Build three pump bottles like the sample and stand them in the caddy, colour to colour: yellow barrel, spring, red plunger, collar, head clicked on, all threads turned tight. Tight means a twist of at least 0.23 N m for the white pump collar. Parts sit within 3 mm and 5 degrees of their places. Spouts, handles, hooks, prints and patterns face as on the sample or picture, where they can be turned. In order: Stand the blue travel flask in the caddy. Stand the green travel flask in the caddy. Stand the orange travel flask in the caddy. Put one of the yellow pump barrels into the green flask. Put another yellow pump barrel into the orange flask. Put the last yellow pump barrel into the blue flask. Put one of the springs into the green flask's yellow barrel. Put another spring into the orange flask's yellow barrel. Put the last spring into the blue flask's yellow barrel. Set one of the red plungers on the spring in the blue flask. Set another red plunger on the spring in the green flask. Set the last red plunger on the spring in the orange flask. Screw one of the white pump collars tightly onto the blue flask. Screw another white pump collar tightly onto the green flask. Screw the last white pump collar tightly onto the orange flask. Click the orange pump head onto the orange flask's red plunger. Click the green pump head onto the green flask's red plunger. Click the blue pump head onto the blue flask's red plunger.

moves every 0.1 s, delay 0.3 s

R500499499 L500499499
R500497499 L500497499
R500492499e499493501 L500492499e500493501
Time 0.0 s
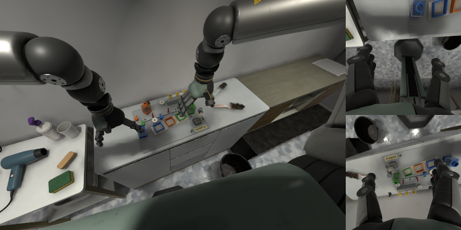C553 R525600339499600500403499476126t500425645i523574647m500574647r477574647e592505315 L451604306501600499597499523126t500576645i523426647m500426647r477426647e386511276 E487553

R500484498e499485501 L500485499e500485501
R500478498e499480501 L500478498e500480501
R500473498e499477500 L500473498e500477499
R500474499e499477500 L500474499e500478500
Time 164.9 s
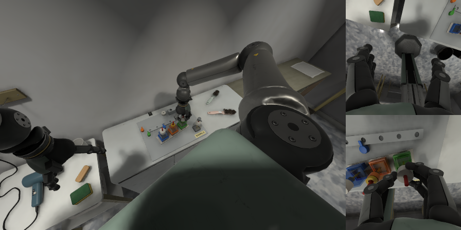C553 R515669372504600503594495534030t500479645i523513643m500527647r477514645e571556354 L424604278501600500578500563126t500576645i523426647m500426647r477426647e378512223 E461553

R502499500500556500500e499504500
R502499500500556499500
R501499500501556499500
R502500499500556499500
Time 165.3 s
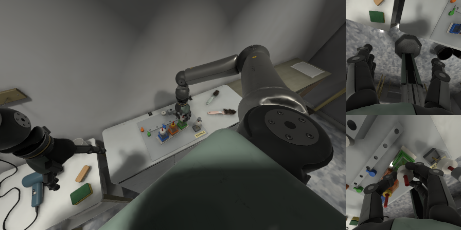C553 R516669373505600498586495449030t500479645i523513643m500527647r477514645e571558354 L424605278501600500578500563126t500576645i523426647m500426647r477426647e378512223 E461553

R502499499500556500500
R503499499500556499500e505502498
R503500498500557499500
R502499498500556499500
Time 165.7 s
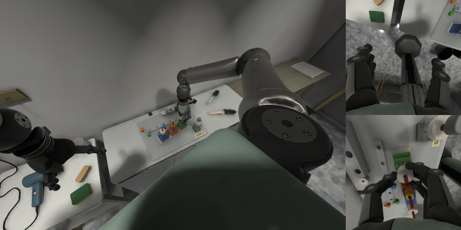C553 R516670373503600495530495405030t500479645i523513643m500527647r477514644e574561353 L424605278501600500578500563126t500576645i523426647m500426647r477426647e378512223 E461553

R502499497500557500500
R502500497501556500500
R501500496501556499500
R501499496500557499500e505502497
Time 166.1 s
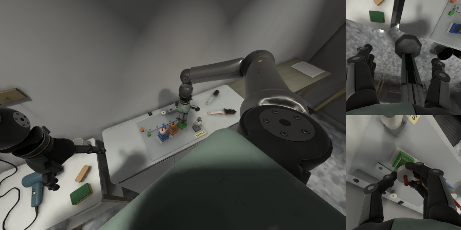C553 R517669373499600495449495414030t500479645i523513643m500527647r477514644e578561351 L424604278501600500578500563126t500576645i523426647m500426647r477426647e378511223 E461553

R500500496500556500500m500478493r500499500e504500498
R500500496500556500500e504500498
R500499496500556500500
R499500496500555500500
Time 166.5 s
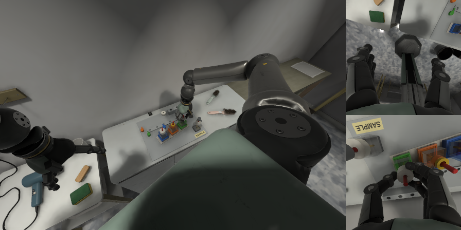C553 R518670373496600498402495481030t500479645i523513643m500527647r477514644e581563350 L424605278501600500578500563126t500576645i523426647m500426647r477426647e377512223 E461553

R498500497500556500500t500510497m500484495
R498500497500556499500t500503499m500494499r500499500
R498500497500555499500t500499500i500501500m500501500r500501500
R498500497501548500500e494504502
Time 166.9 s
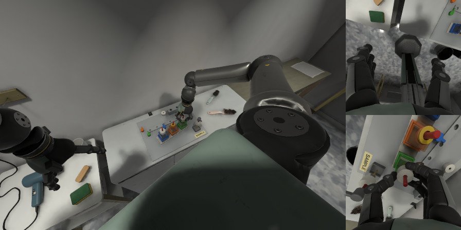C553 R517670372495600502420495560030t500479645i523513643m500527647r477514645e583564349 L424605278501600500578500563126t500576645i523426647m500426647r477426647e377512223 E461553

R498500498501538500500t500499500i500502500r500501500
R499499499500522500500t500499500m500500499r500501500
R500499499500506500500t500497500i500504500m500502500r500503500
R500499499500486500500t500492500i500510502m500506500r500511501
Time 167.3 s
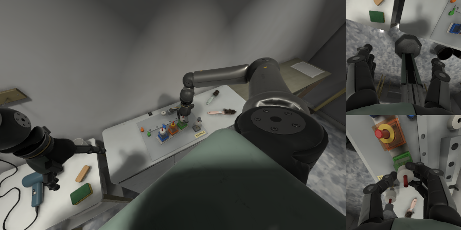C553 R517670371498600505483495598034t500478645i523514643m500529647r477516645e581566349 L424605278501600500578500563126t500576645i523426647m500426647r477426647e378512223 E461553

R501499499500469500500t500489500i500513502m500509500r500516501
R502498499500455500500t500492500i500512502m500505499r500512501
R502498499500448501500i500508502m500501500r500507501e500494501
R502499500500444501500i500505501m500498500
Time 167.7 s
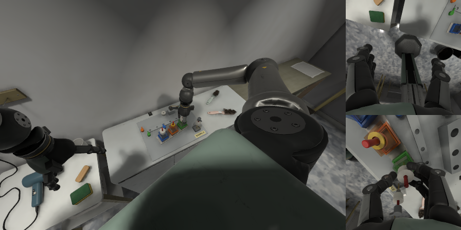C553 R517670371498600505480495598041t500474645i523519644m500532647r477521645e581566349 L424605278501600500578500563126t500576645i523426647m500426647r477426647e378512223 E461553

R501499501500443501500i500503501m500497500
R501499501500443500500m500497500
R500499501500443500500m500497500
R500499501500443500500m500497500
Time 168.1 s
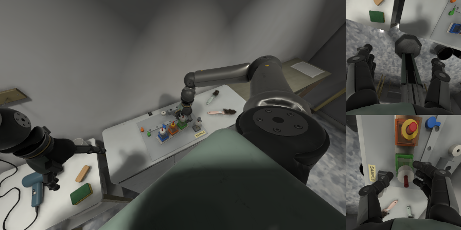C553 R517670372495600502417495555050t500467645i523529646m500535647r477531646e583563349 L424604278501600500578500563126t500576645i523426647m500426647r477426647e378511223 E461553

R500499501500443500500e491496505
R499498501500443500500
R498498501500443501500
R498499500500443500500
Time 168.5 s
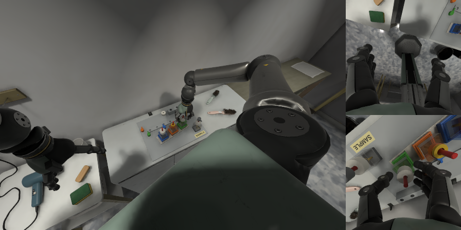C553 R518670373496600497407495464047t500467645i523530647m500532647r477531647e580563350 L424604278501600500578500563126t500576645i523426647m500426647r477426647e378512223 E461553

R499499500500442500500e487497506
R498499499500443500500
R498499499500443501500
R498499498500444500500e489494505
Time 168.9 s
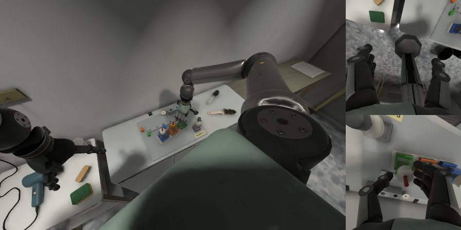C553 R517670373499600495456495410046t500467645i523530647m500531647r477531647e576562352 L424605278501600500578500563126t500576645i523426647m500426647r477426647e378511223 E461553

R497498498500443500500t500502500i500498500m500498500r500498500
R498498498500444500500t500505500i500495500m500495500r500495500
R499499497500445500500t500509500i500491500m500491500r500492500
R498499497500451501500t500511500i500490500m500489500r500490500
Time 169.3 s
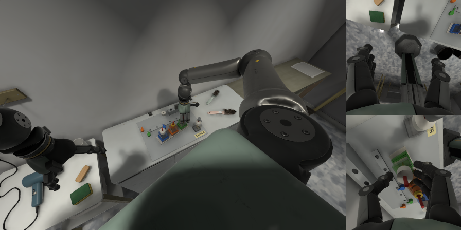C553 R516670373504600496549495413046t500467645i523530647m500531647r477531647e572559354 L424604278501600500578500563126t500576645i523426647m500426647r477426647e378511223 E461553

R499499497500461500500t500506499i500497500m500497500r500497500e495496502
R500499498500478500500t500511496i500496498m500495498r500495498
Rt500517493i500494497m500490496r500493497
Rt500518493i500492497m500487496
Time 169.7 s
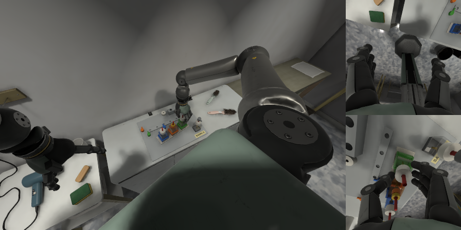C553 R516670373505600499594495466033t500475645i523521647m500525647r477522647e571558354 L424604278501600500578500563126t500576645i523426647m500426647r477426647e378511223 E461553

R500499499500500500500t500517494i500492498m500483495r500492498
Ri500492498m500481495
Ri500492498m500480495
R500499498500503500500i500492498r500498500
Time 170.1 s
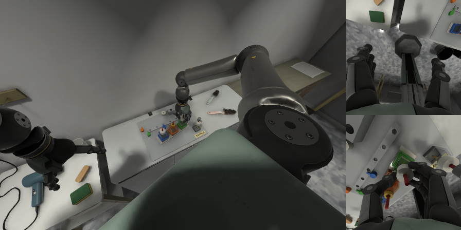C553 R516670373505600500596495472030t500479643i523519645m500527647r477516644e570558354 L424605278501600500578500563126t500576645i523426647m500426647r477426647e378512223 E461553

R500499499500515500500i500492498
R500499500501530500500
R501499501501544500500
R502499501500553500500e502504499
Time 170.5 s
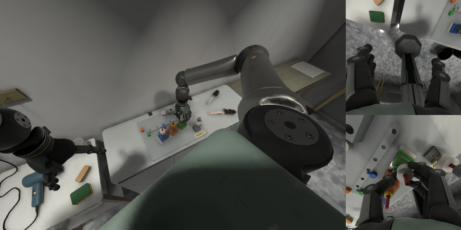C553 R516670373505600499595495469030t500479643i523518645m500527647r477512643e570558354 L424605278501600500578500563126t500576645i523426647m500426647r477426647e378512223 E461553

R502499500500557500500
R502499499501556499500
R503499499501557499500
R503499499500557500500e507502497
